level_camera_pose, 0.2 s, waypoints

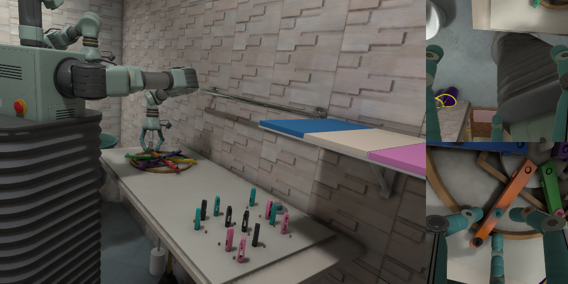R -254 394 1301, 4 99 -16, -78 -7 -62, 40, tips 0 -30 147, 24 13 146, -23 14 147. L -510 113 1235, 0 100 0, 93 0 -36, 142, tips 0 82 147, 71 -41 147, -71 -41 147. Base. Camera 1279, 3 25 97, 99 -10 0
R437598575504599484422493438040t500500500i500500500m500500500 L373528559500600500593500464142t500500500i500500500m500500500 B500500500

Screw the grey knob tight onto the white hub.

R436597575501600498422499437044t500501500i502501500m497502500
